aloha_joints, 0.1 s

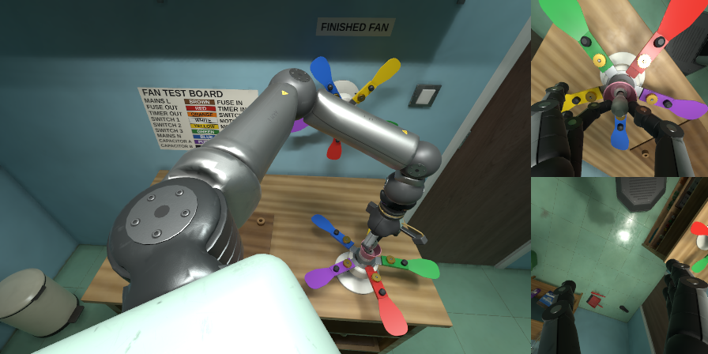R joints -37 144 47 102 -75 38 54, 522 -270 459, 0 0 -100, 0 100 0, 126, tips 0 -75 145, 23 74 147, 0 74 147, -23 74 147. L joints 98 45 -114 100 -70 -1 155, 538 272 191, 5 1 -100, -98 -19 -5, 19, tips 0 20 144, 23 -78 145, 0 -17 146, -23 -78 145. Torso joints 876. Base. Head 64 42. Camera 93 75 789, 32 66 -67, 90 -44 0
[1.707, 0.789, -1.991, 1.747, -1.216, -0.014, 2.708, 0.15, 0.000, 0.020, 0.144, 0.023, -0.078, 0.145, 0.000, -0.017, 0.146, -0.023, -0.078, 0.145, -0.649, 2.508, 0.814, 1.777, -1.312, 0.660, 0.951, 1.00, 0.000, -0.075, 0.145, 0.023, 0.074, 0.147, 0.000, 0.074, 0.147, -0.023, 0.074, 0.147, 0.876, 0.000, 0.000, 0.000, 1.114, 0.739]

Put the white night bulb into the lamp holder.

[1.699, 0.788, -1.992, 1.741, -1.209, -0.019, 2.703, 0.03, 0.000, 0.010, 0.141, 0.023, -0.079, 0.145, 0.000, -0.002, 0.141, -0.023, -0.079, 0.145, -0.649, 2.508, 0.814, 1.777, -1.312, 0.660, 0.951, 1.00, 0.000, -0.075, 0.145, 0.023, 0.074, 0.147, 0.000, 0.074, 0.147, -0.023, 0.074, 0.147, 0.876, 0.000, 0.000, 0.000, 1.113, 0.739]
